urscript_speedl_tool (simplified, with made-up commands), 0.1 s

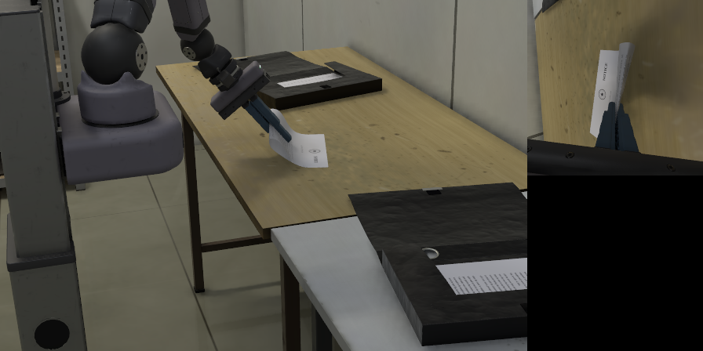R 21 618 1791, 63 77 -1, -77 63 1, 2. Camera 648, -1 37 93, 100 4 0

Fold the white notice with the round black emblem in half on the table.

speedl(in_tool([0.000, 0.000, 0.000, 0.00, 0.00, 0.00]), a=5)
rq_move(211)
